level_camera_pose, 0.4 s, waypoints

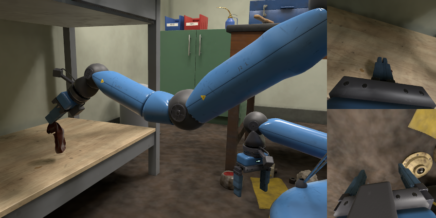R 292 433 851, 0 100 0, 93 0 36, 94. L -360 204 878, -74 63 23, 30 0 95, 3. Camera 590, 0 19 98, 100 -1 0
R573608463500600500593500536094 L410551470426563523530500595003

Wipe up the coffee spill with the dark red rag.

L402546451424563517522499598002
